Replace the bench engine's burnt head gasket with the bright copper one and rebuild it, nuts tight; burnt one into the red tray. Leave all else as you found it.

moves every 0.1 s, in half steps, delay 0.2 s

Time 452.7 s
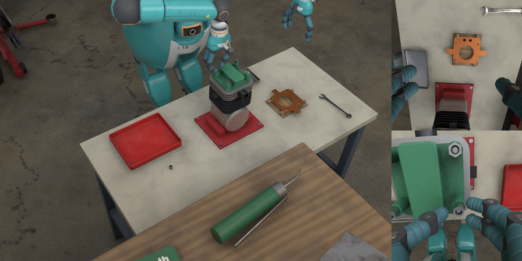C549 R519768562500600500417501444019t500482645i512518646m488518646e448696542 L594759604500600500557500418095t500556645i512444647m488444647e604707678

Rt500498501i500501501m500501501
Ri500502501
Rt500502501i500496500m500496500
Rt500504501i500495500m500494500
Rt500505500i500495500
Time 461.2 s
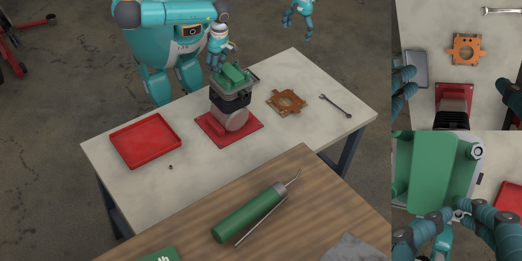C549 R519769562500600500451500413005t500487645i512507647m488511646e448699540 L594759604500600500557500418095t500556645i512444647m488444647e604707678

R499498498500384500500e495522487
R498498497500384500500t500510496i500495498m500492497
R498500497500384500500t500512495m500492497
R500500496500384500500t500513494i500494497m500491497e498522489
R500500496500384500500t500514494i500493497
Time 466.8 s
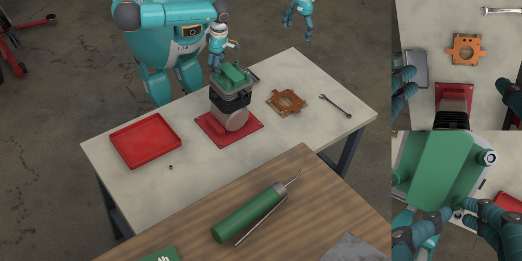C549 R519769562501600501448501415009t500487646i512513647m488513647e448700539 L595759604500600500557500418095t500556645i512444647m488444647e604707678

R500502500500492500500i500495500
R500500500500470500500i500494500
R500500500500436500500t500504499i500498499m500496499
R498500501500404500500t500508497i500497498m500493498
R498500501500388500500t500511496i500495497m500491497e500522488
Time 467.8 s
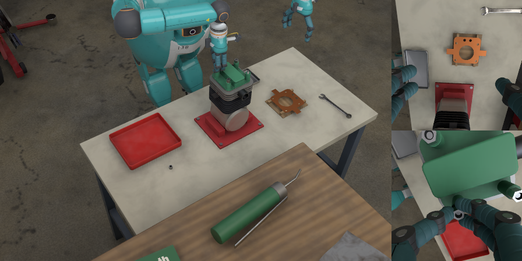C549 R518769563500600501542501409001t500489646i512506646m488509646e448704537 L594759604500600500557500418095t500556645i512444647m488444647e604707678

R499500494500384500500m500492496
R500500493498384501500e506518494
R501498495498386501500
R503498494500386500500
R503500494500384500500e503520494
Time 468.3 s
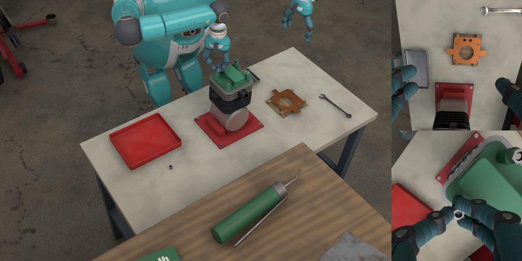C549 R517769562500600500600500504000t500489645i512506646m488508646e448711534 L594759604500600500557500418095t500556645i512444647m488444647e604707678

R504500495499384498500t500513494m500494498
R504498495499384498500e504518495
R504498495500384500500
R505500497500384500500e507518496
R506500499500386500500
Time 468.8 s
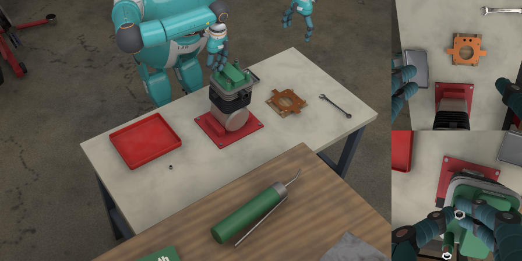C549 R518769562500600500554500584000t500490645i512507646m488509646e448715533 L594759604500600500557500418095t500556645i512444647m488444647e604707678

R506500499500386500500e508514498
R504500500500384500500
R504500500499384498500
R503500501499384498500i500491496m500492497e508516498
R503500501498384501500
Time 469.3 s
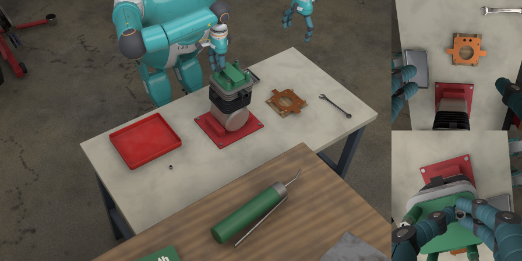C549 R518769561500600501452500588000t500491645i512507646m488509646e450720532 L594759604500600500557500418095t500556645i512444647m488444647e604707678

R501500502498392501500
R500500500500432500500t500509496i500493497m500493497
R499500498500474500500t500508496i500494497m500494497
R499500498t500509496i500493497m500493497
Rt500511495i500492497m500492497
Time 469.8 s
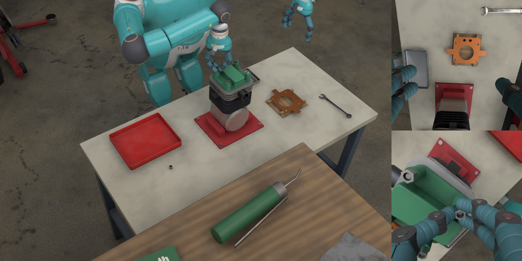C549 R519769562500600500403500523000t500491645i512507646m488509646e452725531 L595759604500600500557500418095t500556645i512444647m488444647e604707678

Rt500509496i500494497m500493497
Rt500503499i500498499m500498499
R499500498500502500500t500499500i500501500m500501500
R499500498500506500500t500498500i500502500m500502500
R499500498500516500500t500497500i500503500m500503500
R499500498500554500500t500496500i500504500m500505500e494488501
R499500498500594500500t500495500i500508500m500506500
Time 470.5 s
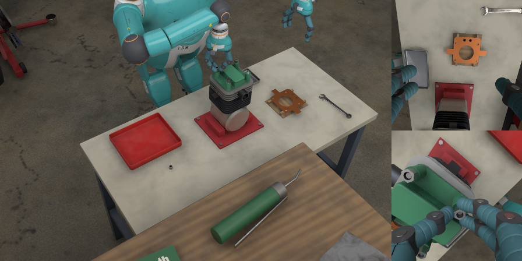C549 R519769562500600500404500527004t500488645i512509646m488511646e452725531 L595759604500600500557500418095t500556645i512444647m488444647e604707678

R499500498500612500500m500506500e493478504
R499500498500616500500m500503500
R497500499500618500500m500500501
R498502501502618499500i500500501m500499500e492484502
R498498501502618499500
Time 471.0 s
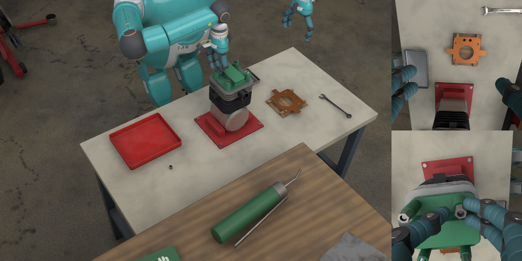C549 R519769561500600500459500591016t500484645i512516646m488517646e451721532 L594759604500600500557500418095t500556645i512444647m488444647e604706678

R498498501500616500500e493480504
R498500501500616500500
R498502501500618500500e494478506
R498500501500618500500
R501498502500618500500
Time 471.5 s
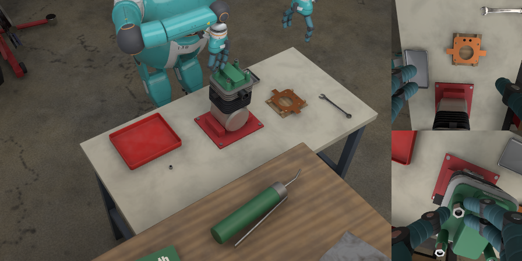C549 R518769562500600500561499579016t500483645i512516647m488516646e449716533 L594759604500600500557500418095t500556645i512444647m488444647e604707678

R499500503502618499500e497478506
R499500503502616499500
R501500502500616500500
R501502502500618500500e499476510
R501500502500618500500
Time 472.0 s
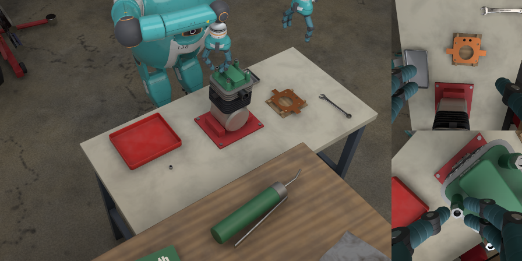C549 R518769562500600500596500473015t500483645i512516647m488516646e448710535 L594759604500600500557500418095t500556645i512444647m488444647e604706678

R501498502500618500500
R501498502500618500500e499478510
R503500501500618500500
R502500499500618500500e498474513
R503500501500618500500t500504500i500495500m500496500
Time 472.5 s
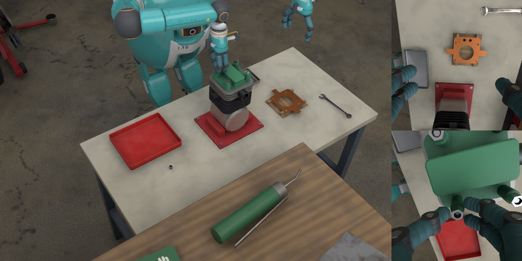C549 R518769562500600500531500405015t500483645i512516647m488516646e448704537 L594759604500600500557500418095t500556645i512444647m488444647e604707678

R502500499500616500500t500505500i500494499
R502500499500608500500t500505500i500494499m500496500
R500500500499570498500t500505500i500494500m500495500e499482510
R500500500500524500500t500501500i500495500m500499500
R500500500500492500500i500495500m500501500
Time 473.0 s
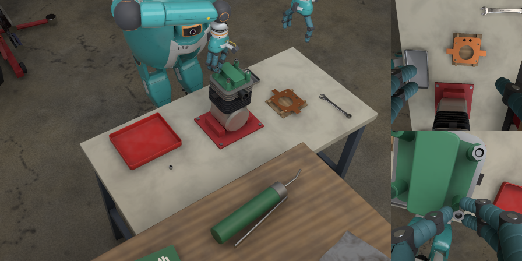C549 R519769562500600500433500426006t500488646i512510646m488513647e448698540 L594759604500600500557500418095t500556645i512444647m488444647e604707678

R500502500500472500500t500503499i500499499m500498499
R500500500500444500500t500508497i500496498m500493498
R498500501500418500500t500511496i500495497m500491497
R497500499500406500500i500494497e498514492
R499498498500404500500t500510496
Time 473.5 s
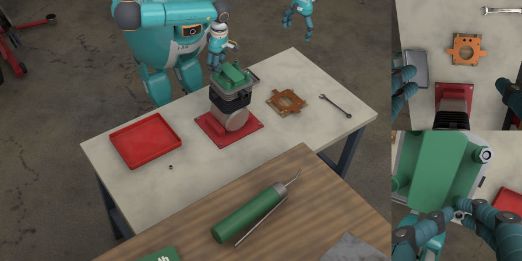C549 R519769562500600500456500410003t500489646i512507646m488512647e448699540 L594759604500600500557500418095t500556645i512444647m488444647e604707678

R498498497500404500500
R498498497500404500500t500511495i500494498m500492497
R498498497500404500500t500513494i500493497m500491496
R500498496499404498500e499514494
R500498496499404498500i500493497
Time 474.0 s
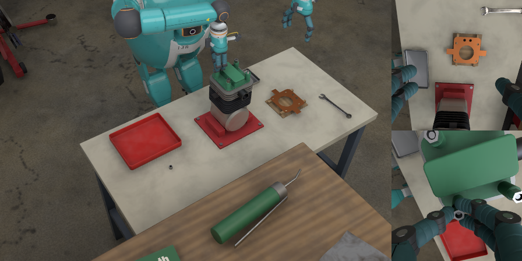C549 R518769563500600501550501414001t500489646i512506646m488510646e448706536 L594759604500600500557500418095t500556645i512444647m488444647e604707678

R500498496500404500500
R500498493500404500500
R501498495500402500500e504514495
R501496495499404498500
R503498494499404498500
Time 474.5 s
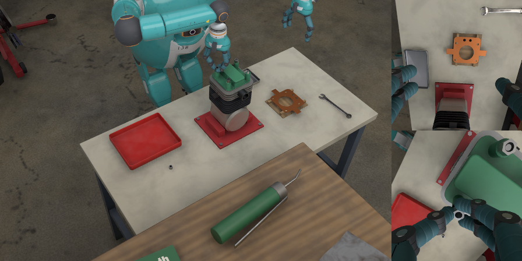C549 R518769562500600501597500476000t500489646i512506646m488509645e448710535 L594759604500600500557500418095t500556645i512444647m488444647e604707678

R503498494499404498500
R504496495498404501500e505510497
R504496495498404501500
R504496495500402500500
R505498497502404499500e504518495
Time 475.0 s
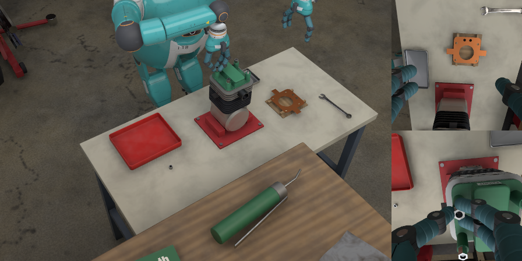C549 R518768562500600500574500568000t500490645i512506646m488509645e449714533 L594759604500600500557500418095t500556645i512444647m488444647e604707678

R505500497499404498500
R503500498499404498500e503510498
R504500500500404500500
R504500500500402500500
R503500501500408500500
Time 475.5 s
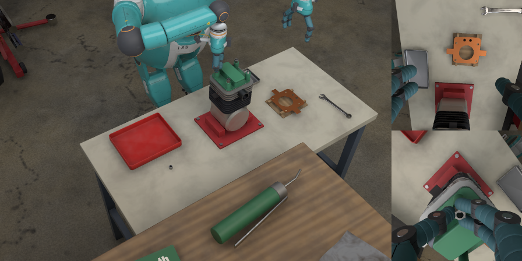C549 R518768561501600500502500600000t500491645i512506646m488509646e449718532 L594759604500600500557500418095t500556645i512444647m488444647e604707678

R502496499500442500500
R502494499
R501488502t500510495i500494497m500493497
R501480502t500508496i500495498m500494498
R500478500
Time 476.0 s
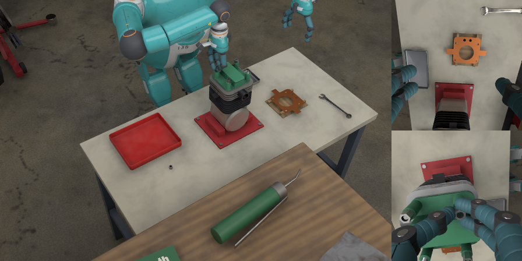C549 R519767561500600501452499588000t500491645i512506646m488510646e451721532 L594759604500600500557500418095t500556645i512444647m488444647e604707678

R500482500
R500490500
hold
hold
R491500484500506500500e483494498
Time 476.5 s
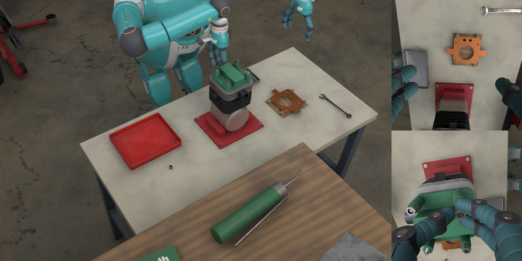C549 R519763561500600501452500588000t500491645i512506646m488510646e451719532 L594759604500600500557500418095t500556645i512444647m488444647e604707678

R480500465500514500500
R465498439500524500500
R453500418500532500500
R444502398500540500500
R439508390500546500500e425506497
